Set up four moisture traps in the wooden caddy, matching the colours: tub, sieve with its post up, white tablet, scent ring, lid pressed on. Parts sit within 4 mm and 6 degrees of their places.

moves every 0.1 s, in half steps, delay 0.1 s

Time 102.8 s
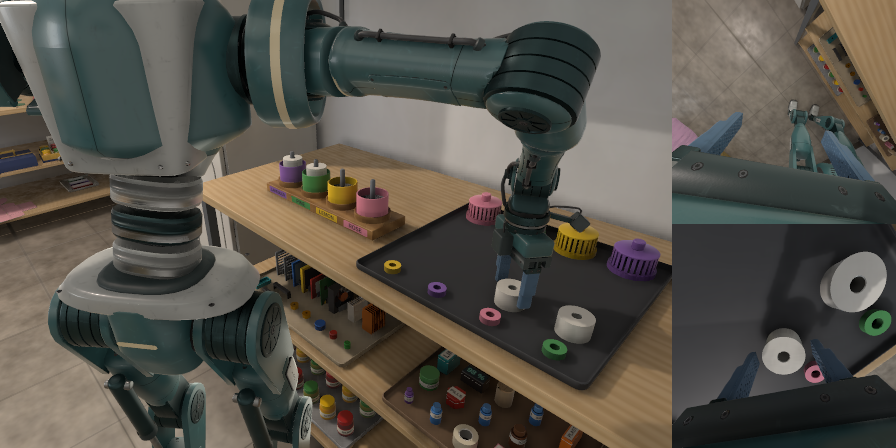C527 R575620415500600501513501401072e548520361 L372565494500600500599500484110e310489457

R499500498500500500477
hold
hold
hold
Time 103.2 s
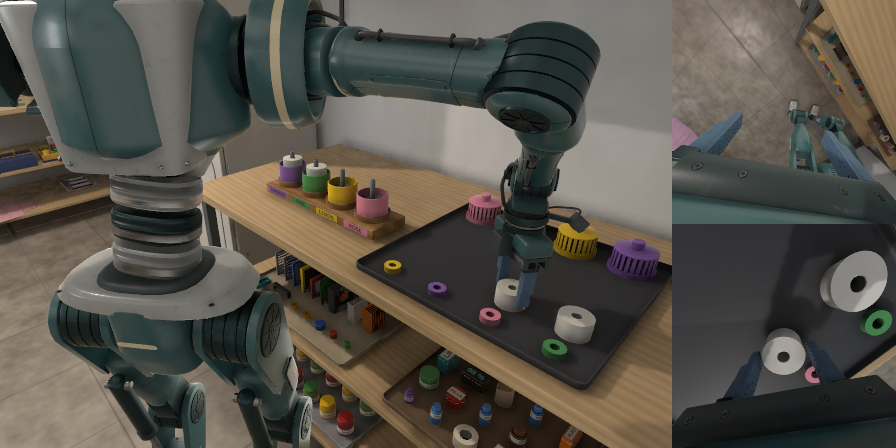C527 R575620415500600501513501401057e548520361 L372565494500600500599500484110e310489458

hold
hold
R499494503500500500494
R496476506
R488458517
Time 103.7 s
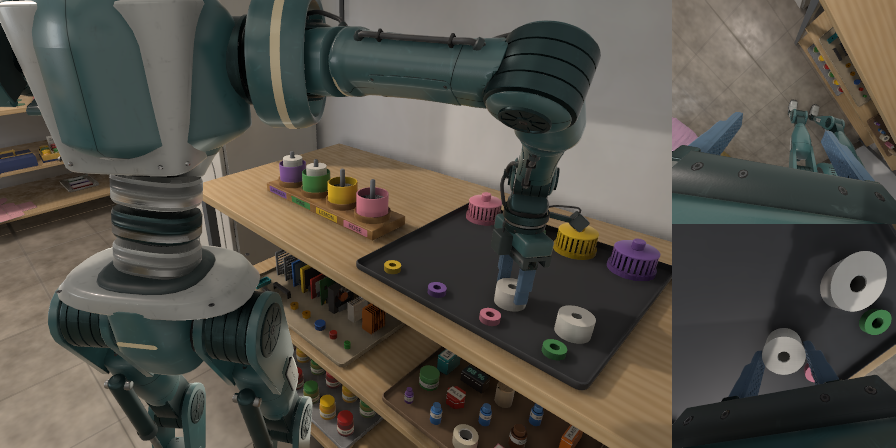C527 R574619415500600501513501401053e548519361 L372565494500600500599500484110e310489457

R469450543e496496495
R451450571
R441456584
R437464588
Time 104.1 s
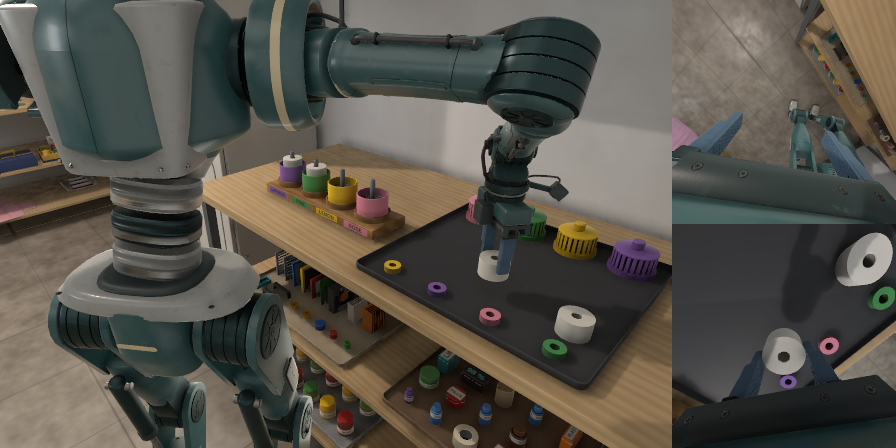C527 R566609426500600501513501401053e548518360 L372565494500600500599500484110e310489457

R435468589
R434470591e542514560
R434470591e541518571
R436470591
